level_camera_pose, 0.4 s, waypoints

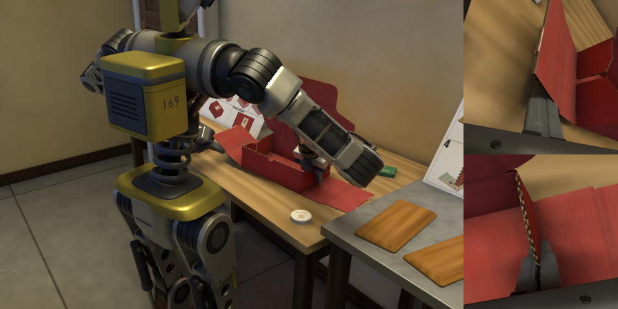R 264 635 1193, 28 90 35, 72 5 -70, 2. L -44 620 1380, 76 57 30, 62 -51 -60, 0. Base. Camera 1461, -1 42 91, 100 1 0
R566659548528590535572505430002 L489655595576557530562449440000 B500500500

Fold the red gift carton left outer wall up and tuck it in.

R566659548531590532572500430000 L496647589582554520555436447000
